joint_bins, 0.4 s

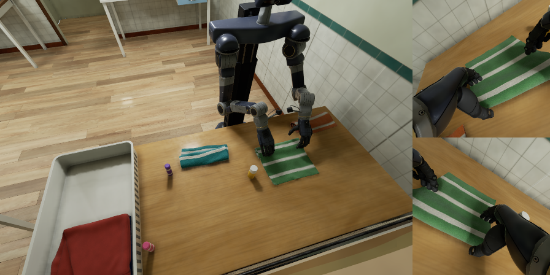R joints 2 21 -18 103 4 -86 22, 508 -87 861, -3 17 -98, 100 0 -3, 79, tips 15 0 124, 21 94 126, 4 94 125, -13 94 121, -28 95 107. L joints 29 30 -55 102 15 -84 36, 509 86 861, -3 -17 -98, -100 1 3, 80, tips 15 1 125, 21 -94 125, 4 -94 125, -13 -95 122, -27 -94 107. Torso joints 555. Base. Camera 976 -564 1733, -58 15 -80, 27 96 -1

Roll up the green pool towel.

129 120 128 119 126 145 125 210 128 128 128 128 128 128 128 128 128 128 128 128 128 128 128 131 118 125 119 121 143 124 212 128 128 128 128 128 128 128 128 128 128 128 128 128 128 128 128 128 128 128
